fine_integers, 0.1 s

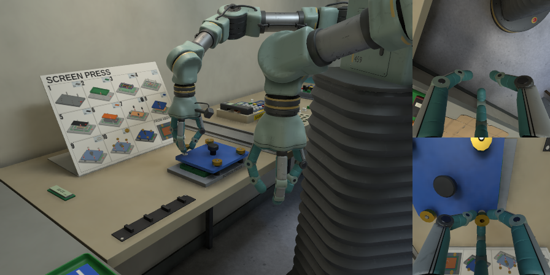R 579 -98 869, 0 0 -100, 99 16 0, 22, tips 0 -17 146, 17 10 146, -17 10 147. L 452 291 921, 0 0 -100, -96 -29 0, 36, tips 0 26 146, 23 -13 147, -23 -13 147. Base. Camera 675 832 1229, -16 -93 -34, -99 16 0
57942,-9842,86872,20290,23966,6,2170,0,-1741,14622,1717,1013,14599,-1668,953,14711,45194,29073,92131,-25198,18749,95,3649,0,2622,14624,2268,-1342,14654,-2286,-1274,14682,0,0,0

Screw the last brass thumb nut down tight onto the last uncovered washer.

57964,-9827,86540,20288,23967,17,656,0,-1064,14315,714,547,14180,-616,415,14253,45193,29075,92130,-25196,18745,93,3672,0,2665,14622,2273,-1361,14650,-2286,-1270,14637,1,5,-1
